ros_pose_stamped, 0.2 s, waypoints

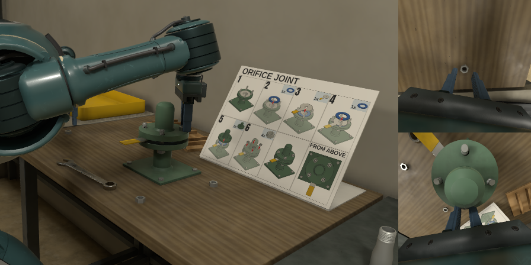R 463 68 127, 1 -1 -100, 19 98 -1, 18. L 218 463 38, 1 -8 -100, -100 -9 0, 34. Base. Camera 53 -893 412, 41 87 -28, 91 -40 8
right_pose: {position: {x: 0.4631, y: 0.0678, z: 0.1266}, orientation: {x: 0.094, y: 0.996, z: -0.005, w: 0.005}}
right_gripper: {position: 0.0183}
left_pose: {position: {x: 0.2184, y: 0.4632, z: 0.0382}, orientation: {x: 0.737, y: -0.674, z: 0.032, w: 0.028}}
left_gripper: {position: 0.0340}
base: {forward: 0.0000, left: 0.0000, turn_left: 0.000}

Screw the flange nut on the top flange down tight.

right_pose: {position: {x: 0.4626, y: 0.0658, z: 0.1276}, orientation: {x: 0.284, y: 0.959, z: -0.001, w: 0.008}}
right_gripper: {position: 0.0146}
left_pose: {position: {x: 0.2181, y: 0.4633, z: 0.0382}, orientation: {x: 0.737, y: -0.674, z: 0.032, w: 0.028}}
base: {forward: -0.0001, left: 0.0001, turn_left: 0.000}
